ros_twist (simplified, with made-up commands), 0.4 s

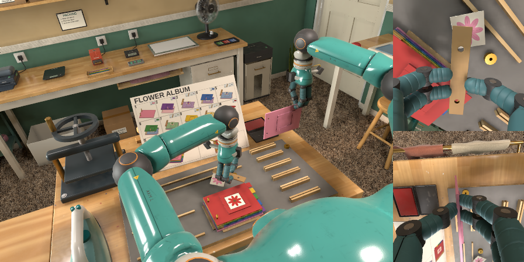R 566 -351 1077, 1 0 -100, -100 2 -1, 0, tips 0 -8 145, 12 7 146, -12 7 146. L 452 -16 959, 1 -2 -100, 63 -78 3, 14, tips 0 16 129, 12 -15 131, -12 -15 130. Base. Camera -157 262 1638, 78 -23 -59, -35 -93 -10

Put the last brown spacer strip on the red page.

right_twist: {linear: {x: 0.000, y: 0.000, z: 0.000}, angular: {x: 0.00, y: 0.00, z: 0.00}}
right_gripper: {position: 0.000}
right_thumb: {thumb_x: 0.000, thumb_y: 0.000, thumb_z: 0.000}
right_index: {index_x: 0.000, index_y: 0.000, index_z: 0.000}
right_middle: {middle_x: 0.000, middle_y: 0.000, middle_z: 0.000}
left_twist: {linear: {x: -0.074, y: 0.086, z: 0.000}, angular: {x: -0.01, y: -0.02, z: -0.72}}
left_gripper: {position: 0.011}
left_thumb: {thumb_x: 0.000, thumb_y: 0.000, thumb_z: 0.000}
left_index: {index_x: 0.000, index_y: 0.000, index_z: 0.000}
left_middle: {middle_x: 0.000, middle_y: 0.000, middle_z: 0.000}
cmd_vel: {linear: {x: 0.000, y: 0.000}, angular: {z: 0.000}}
